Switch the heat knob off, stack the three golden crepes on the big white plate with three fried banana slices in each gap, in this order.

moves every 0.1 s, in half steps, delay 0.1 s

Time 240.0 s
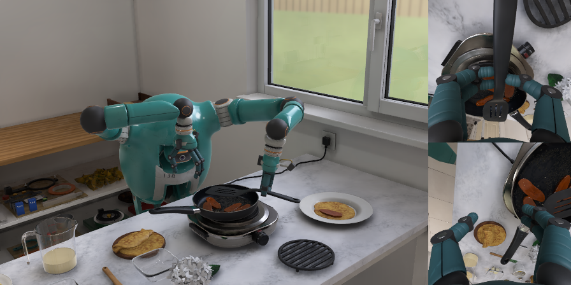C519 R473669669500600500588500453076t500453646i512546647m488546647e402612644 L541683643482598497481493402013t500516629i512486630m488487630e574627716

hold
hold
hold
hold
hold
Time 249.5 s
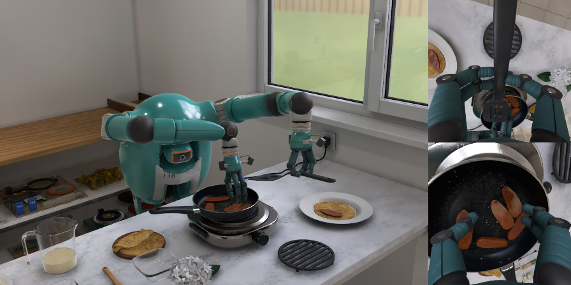C519 R516686656510597476534474410076t500453646i512546647m488546647e438621650 L568658621499598482433486427013t500516629i512486630m488487630e559619704

R464434537505502503500
R453452555512502505500
R446480568517500507500
R445504577520498508500 L496500499500502500500
R444514579520498508500e483500493 L477498499497506499500
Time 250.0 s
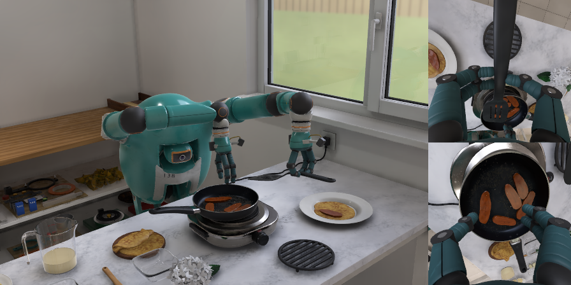C519 R506674667507598483533482408076t500453646i512546647m488546647e433615649 L568658621499598482433486427013t500516629i512486630m488487630e559619704

R446514579520498508500 L454498500495512497500
R453512568517498507500 L431496501491518497500
R461512555515498506500 L416498502490522495500
R478506530509498503500 L412496501490522495500
L410500502488520495500e505490509
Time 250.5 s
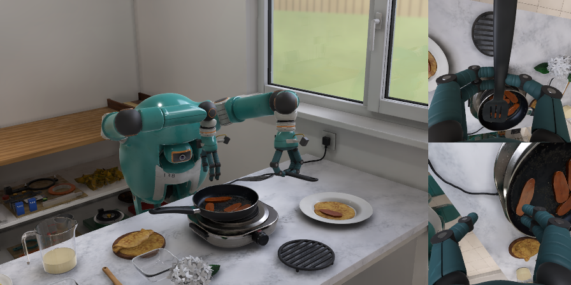C519 R492677687500600499536499407076t500453646i512546647m488546647e429617647 L551658621500597475422484439013t500516629i512486630m488487630e563618708

L415516509488516495500e511496513
R500500500 L425530516488512495500e514504512
L442536517489508497500e517510513
L459538517491502499500e513510508
L478524511496500499500
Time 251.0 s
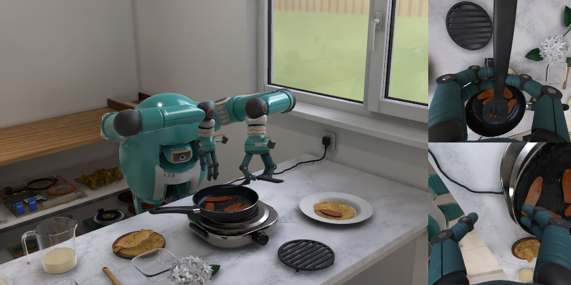C519 R492677688500600500536500407076t500453646i512546647m488546647e429617647 L533663623500594465415482450013t500516629i512486630m488487630e566618710

L493508504
hold
hold
hold
hold
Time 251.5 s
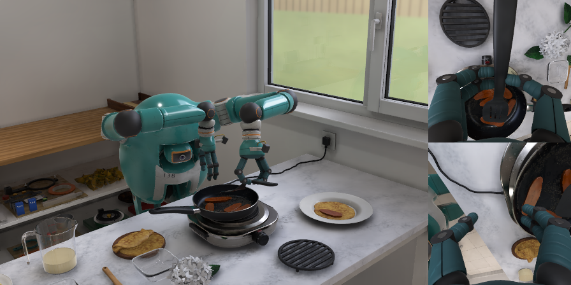C519 R492677688500600500536500407076t500453646i512546647m488546647e429617647 L530666625500593463415481451013t500516629i512486630m488487630e567619711

hold
hold
hold
hold
hold
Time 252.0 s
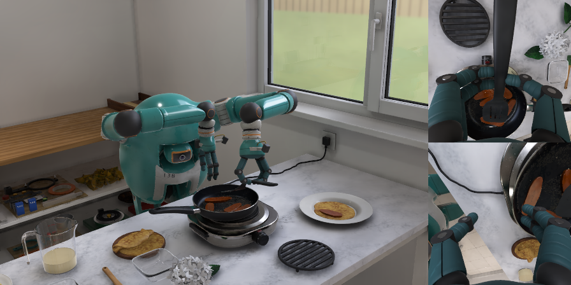C519 R492677688500600500536500407076t500453646i512546647m488546647e429617647 L530666625500593463415481451013t500516629i512486630m488487630e567619711

hold
hold
hold
hold
hold
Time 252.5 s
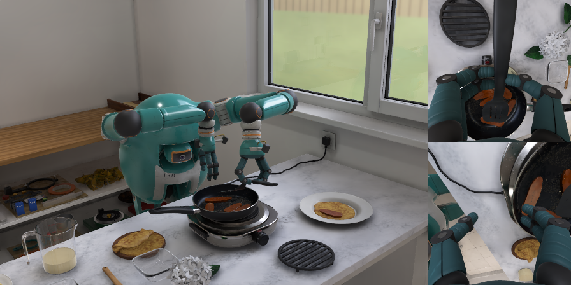C519 R492677688500600500536500407076t500453646i512546647m488546647e429617647 L530666625500593463415481451013t500516629i512486630m488487630e567619711

hold
hold
hold
hold
hold
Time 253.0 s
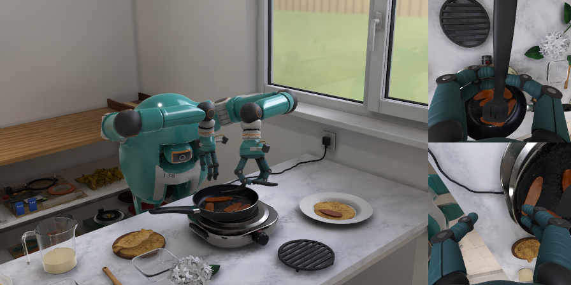C519 R492677688500600500536500407076t500453646i512546647m488546647e429617647 L530666625500593463415481451013t500516629i512486630m488487630e567619711

hold
hold
hold
hold
hold
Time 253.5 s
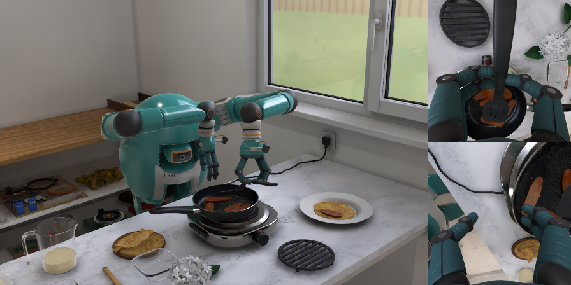C519 R492677688500600500536500407076t500453646i512546647m488546647e429617647 L530666625500593463415481451013t500516629i512486630m488487630e567619711

hold
hold
hold
hold
hold
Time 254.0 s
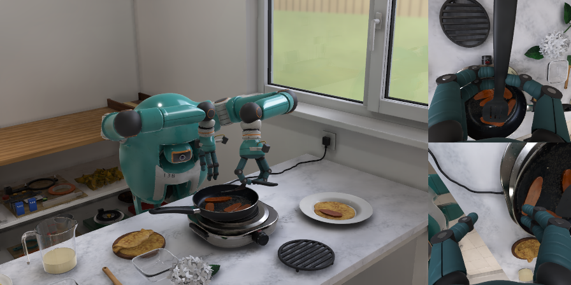C519 R492677688500600500536500407076t500453646i512546647m488546647e429617647 L530666625500593463415481451013t500516629i512486630m488487630e567619711

hold
hold
hold
hold
hold
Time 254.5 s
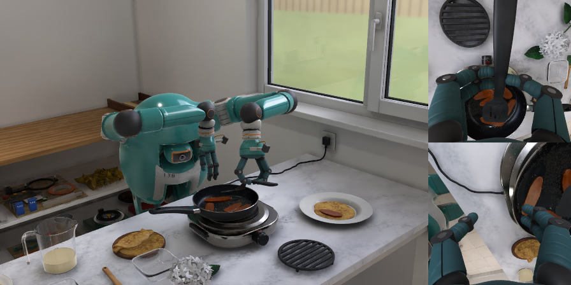C519 R492677688500600500536500407076t500453646i512546647m488546647e429617647 L530666625500593463415481451013t500516629i512486630m488487630e567619711

hold
hold
hold
hold
hold
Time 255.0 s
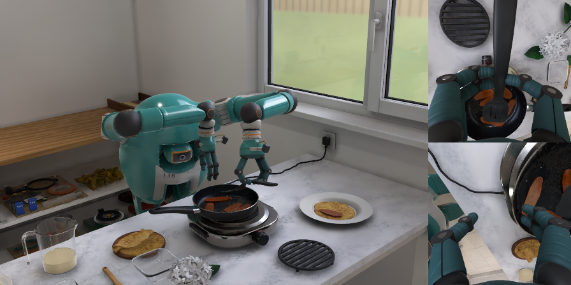C519 R492677688500600500536500407076t500453646i512546647m488546647e429617647 L530666625500593463415481451013t500516629i512486630m488487630e567619711

hold
R514520504500504500500 L503514503
R526542508500508500500 L504530505
R532554508500508500500 L506540506
R530552507500508500500 L506538506
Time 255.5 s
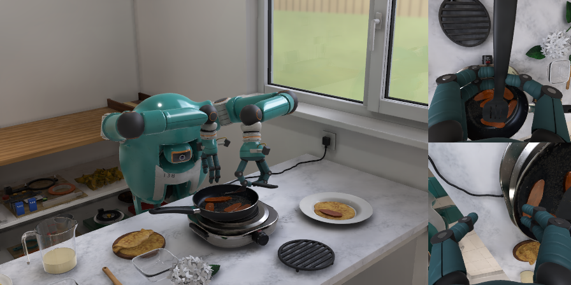C519 R495683689500600500533500406076t500453646i512546647m488546647e434621648 L531670626500593463415481451013t500516629i512486630m488487630e568621712

R521546501 L503534503
R513538494499502498500 L501532502
R506528492e502508499 L498530501
R499520492 L498526501503500501500
R491510490 L497518505
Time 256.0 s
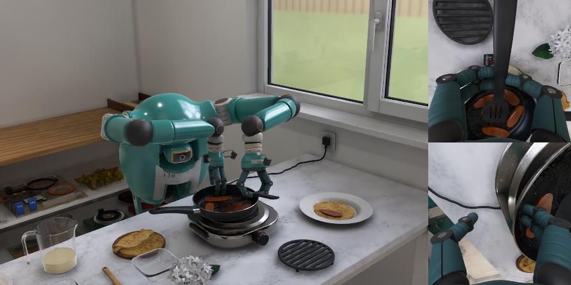C519 R500694688500600500530500405076t500453646i512546647m488546647e437625648 L531679626500593464415481451013t500516629i512486630m488487630e569625712

R481504487 L496512508504500501500
R485500492 L495510510507500502500
L492514513509500503500
R500500500 L490516516512500505500
L490516514512500505500
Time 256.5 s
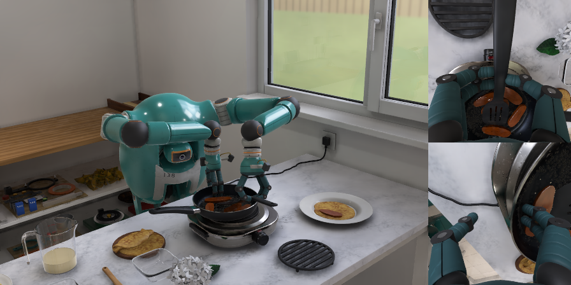C519 R497695686501600500530500405076t500453646i512546647m488546647e434626647 L530683629498595470415482450013t500516629i512486630m488487630e569626711

L492518513511500503500
L492516513509500503500
R501498497 L488510516507500502500
R503494495 L490504516504500501500
R504492486 L496506508509500501500
